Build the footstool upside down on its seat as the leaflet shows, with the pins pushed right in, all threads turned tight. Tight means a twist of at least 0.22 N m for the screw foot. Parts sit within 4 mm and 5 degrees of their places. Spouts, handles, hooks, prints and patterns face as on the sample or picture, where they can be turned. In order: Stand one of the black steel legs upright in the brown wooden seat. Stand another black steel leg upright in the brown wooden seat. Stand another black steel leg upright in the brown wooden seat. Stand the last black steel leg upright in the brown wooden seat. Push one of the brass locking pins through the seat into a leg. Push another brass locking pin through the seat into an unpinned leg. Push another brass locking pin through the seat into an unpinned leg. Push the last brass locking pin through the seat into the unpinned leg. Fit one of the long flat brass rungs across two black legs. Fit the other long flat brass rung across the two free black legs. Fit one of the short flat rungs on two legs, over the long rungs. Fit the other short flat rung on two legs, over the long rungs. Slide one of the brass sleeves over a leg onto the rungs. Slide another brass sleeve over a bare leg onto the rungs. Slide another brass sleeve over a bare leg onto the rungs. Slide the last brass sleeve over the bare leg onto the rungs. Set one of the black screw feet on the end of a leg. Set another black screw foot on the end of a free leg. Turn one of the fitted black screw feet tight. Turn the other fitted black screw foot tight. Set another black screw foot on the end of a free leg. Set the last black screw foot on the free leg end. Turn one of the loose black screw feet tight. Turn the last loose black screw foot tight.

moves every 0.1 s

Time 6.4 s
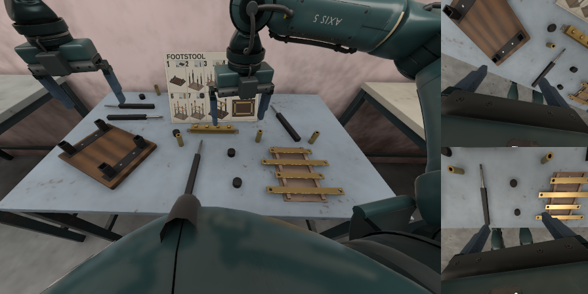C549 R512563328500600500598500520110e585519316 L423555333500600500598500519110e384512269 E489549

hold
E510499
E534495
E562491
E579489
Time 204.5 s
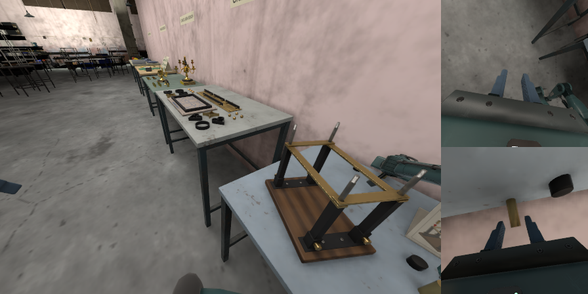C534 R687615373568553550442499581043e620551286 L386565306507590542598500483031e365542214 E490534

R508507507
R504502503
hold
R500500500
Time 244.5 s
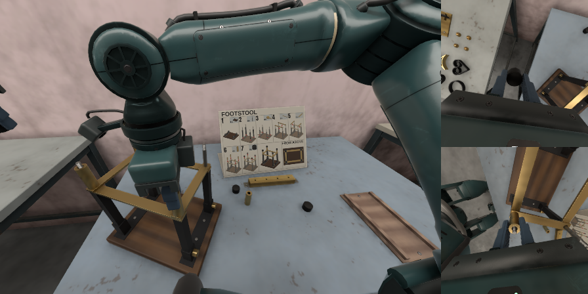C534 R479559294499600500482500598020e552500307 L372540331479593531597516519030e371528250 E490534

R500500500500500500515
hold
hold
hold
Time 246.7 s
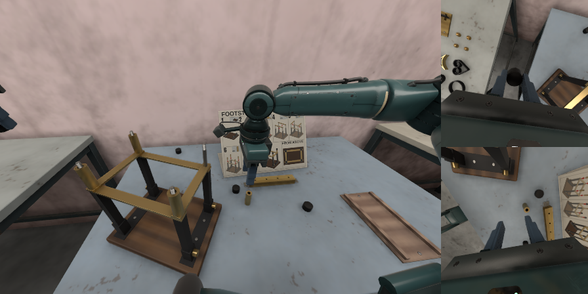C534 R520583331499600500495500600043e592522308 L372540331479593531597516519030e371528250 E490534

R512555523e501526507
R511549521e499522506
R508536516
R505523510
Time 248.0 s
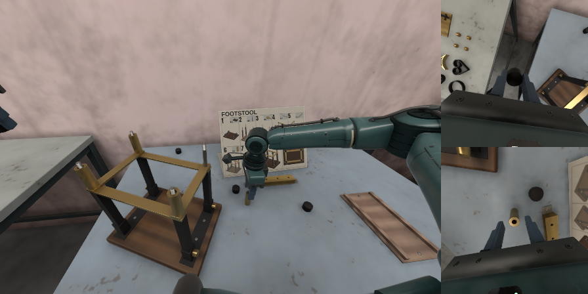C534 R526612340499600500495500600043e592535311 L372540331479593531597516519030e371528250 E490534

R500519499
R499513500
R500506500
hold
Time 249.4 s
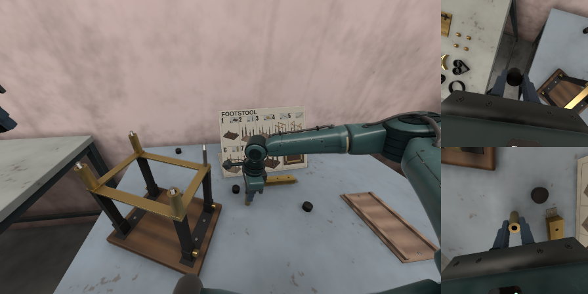C534 R526616340499600500496500600021e592538312 L372540331479593531597516519030e371528250 E490534

R500485500
R498472500500501500500
R496461499500502500500e500480497
R493452498500504500500e497475497
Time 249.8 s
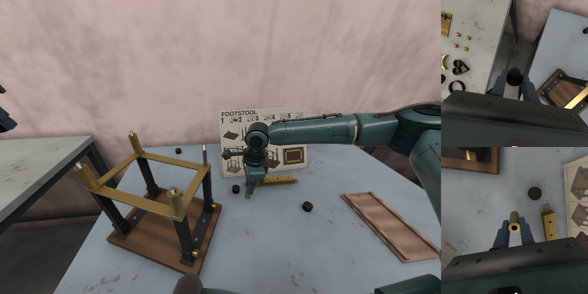C534 R525606339499600500497500600021e592533311 L372540331479593531597516519030e371528250 E490534

R490448497500506500500
R486445496500507500500
R484443496500508500500
R483441496500509500500e486472498
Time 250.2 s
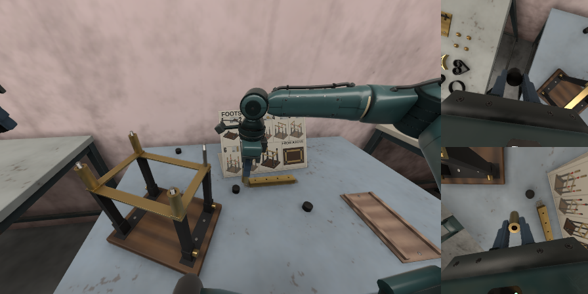C534 R519581338499600500508500600021e590523310 L372540331479593531597516519030e371528250 E490534

R483442495500509500500e484471497
R482442495500509500500e482471496
R481443494500510500500e480473496
R478444494500511500500e476472495
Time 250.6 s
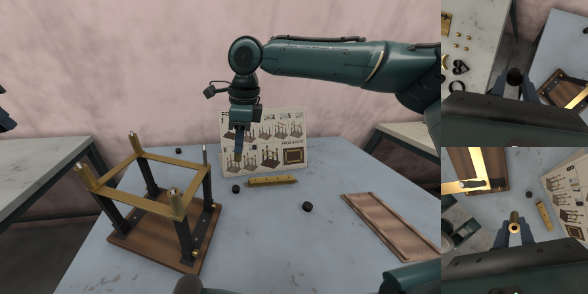C534 R511557335499600500521500598021e582511309 L372540331479593531597516519030e371528250 E490534

R475447492500513500500e472472495
R469451490500516500500e466473494
R464458489500519500500e462475493
R462473489500520500500e462481494
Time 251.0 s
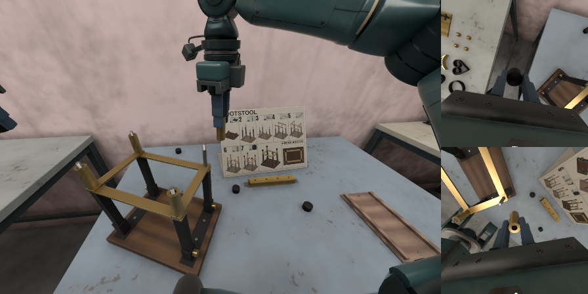C534 R498537331499600500544501590021e569500306 L372540331479593531597516519030e371528250 E490534

R464488490500518500500e467488496
R477503493500512500500
R489509497500506501500
R498508499
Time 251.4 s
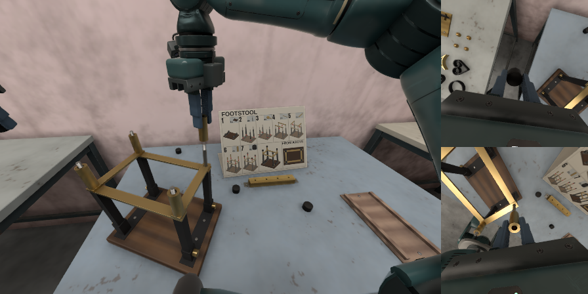C534 R490538329499600499557501582021e560497305 L372540331479593531597516519030e371528250 E490534

R500503500
hold
hold
R500504499
R501507499
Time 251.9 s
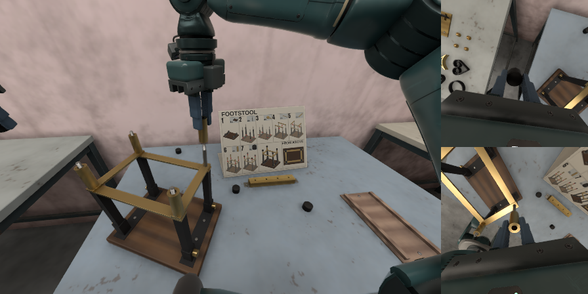C534 R490539329498600499557501582021e560498306 L372540331479593531597516519030e371528250 E490534

R501509499
R501509499
R500512500
R500514500
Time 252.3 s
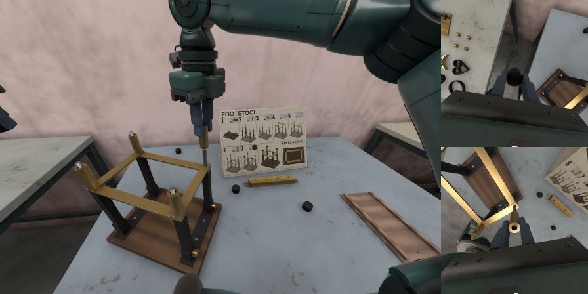C534 R490543328498600499557501582021e561499307 L372540331479593531597516519030e371528250 E490534

R500520500
R500525500e502506504
R500527500
R500525500
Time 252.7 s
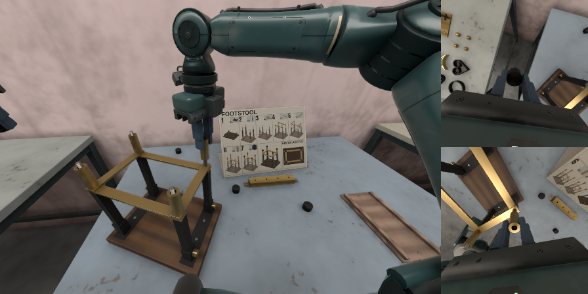C534 R490552328498600499557501582021e562502309 L372540331479593531597516519030e371528250 E490534

R500519500
R500513500
hold
hold
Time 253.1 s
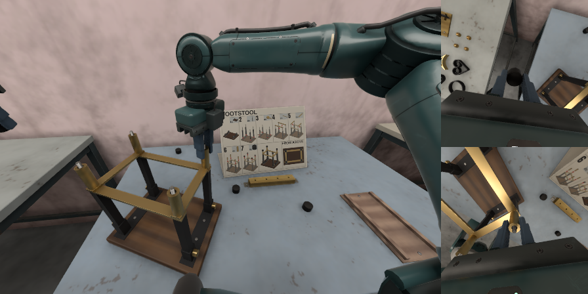C534 R490559328498600500557501582021e563505310 L372540331479593531597516519030e371528250 E490534

hold
R500502500500500500514
hold
hold
hold
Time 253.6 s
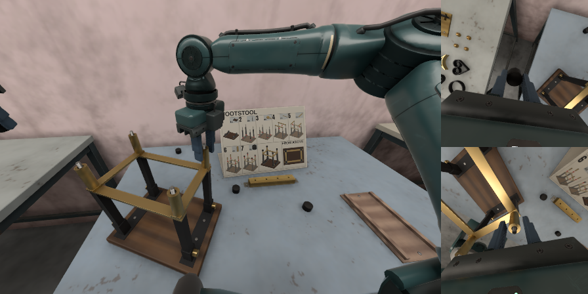C534 R490560328498600500557501582035e563505310 L372540331479593531597516519030e371528250 E490534

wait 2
E509503
E530513
E556525
E571532
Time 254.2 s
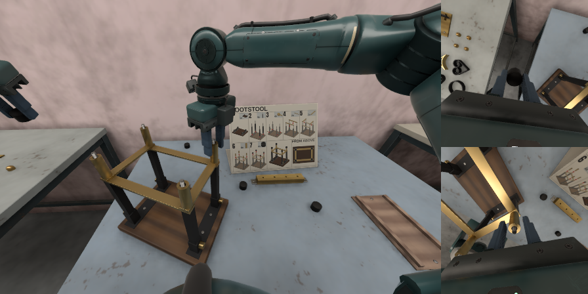C537 R499559329498600500565501576035e570504304 L382539342482593533598516510030e374527262 E495536

E563528
hold
hold
hold
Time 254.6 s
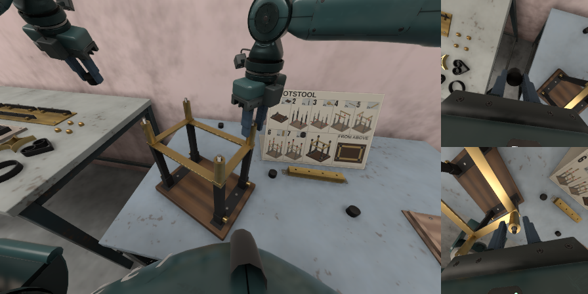C542 R520557328498600500579501561035e584502289 L409537365489593536598516489030e383525289 E508542

hold
hold
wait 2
R500493500 L504500497499497499500
R501484500500500500516 L510500492498493497500
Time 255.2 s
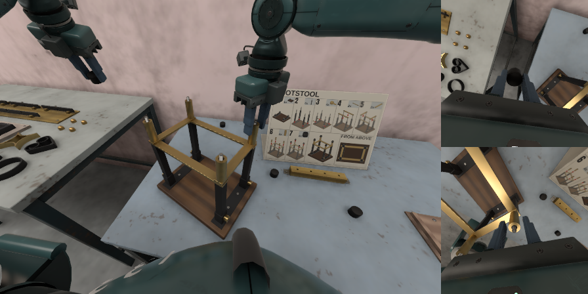C542 R521555328498600500580501560036e585502288 L411537365489593535598515491030e384525290 E508542

R503471501500499500500 L520501485497486494500
R508463504500495500500e497488493 L528501479496479491500
R524472513500485500500e507495494 L538502471494472489500e505488501
R541490521500476500500 L545502466492467488500e506477498
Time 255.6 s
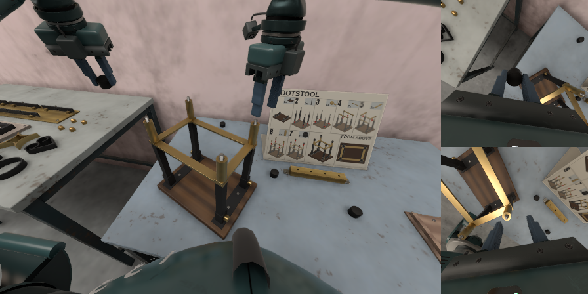C542 R525543330498600500574501568051e585498285 L421538357491596528599504517030e386523291 E508542

R548512525500471500500 L549501463491464488500e508471496
R545527524500470500500 L550501463491462489500e510475499
R535541519500473499500 L548502463491462491500e512477501
R527550515500477499500 L546504465490464492500e513480503
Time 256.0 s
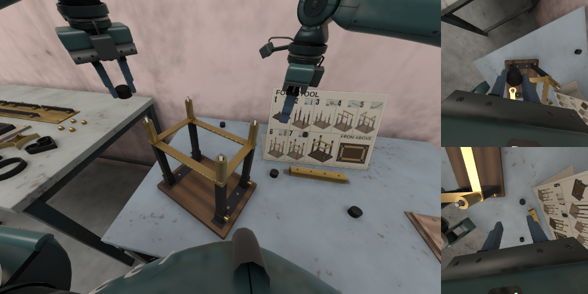C542 R544556340498600500537501593051e595508286 L443539340496599510572496569030e389512291 E508542

R519556510500480500500 L539507470491469494500
R514558508500483500500 L531510476493476496500
R510559506501485500500 L520513485495485497500
R508560504501487500500e507526504 L510513493497492498500
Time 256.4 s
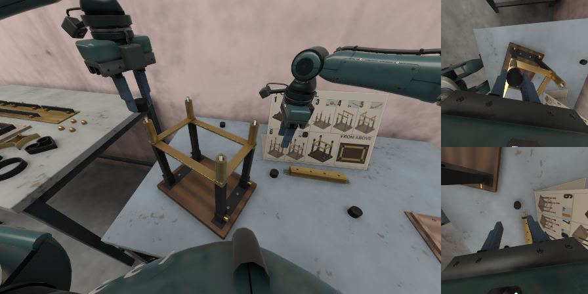C542 R550580343498600500514500599051e600521288 L454543331499600501549500587030e393509292 E508542

R507560504501488500500e504524504 L503509498
R506558504500488500500 L501503499500499500500
R506554503500489500500 L500500500
R506547503500490500500
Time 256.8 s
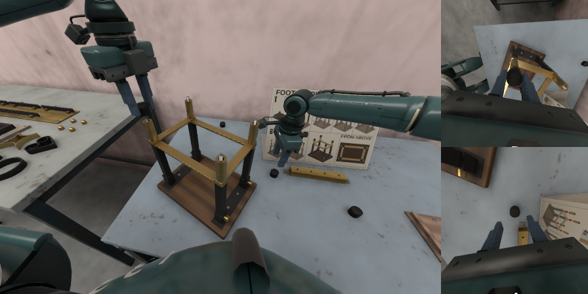C542 R553603345499600500498500600051e601531290 L455545331500600500547500588030e393510293 E508542

R504534502501493500500
R503521502501495500500
R501509501
R501503500
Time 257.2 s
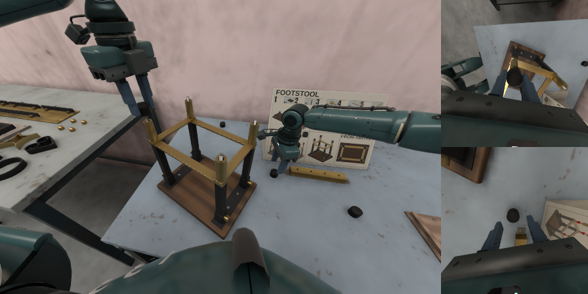C542 R554611346499600501492499600051e601537291 L455545331500600500547500588030e393510293 E508542

hold
hold
R500505499
R500511498e498503502
R500519497e498507502
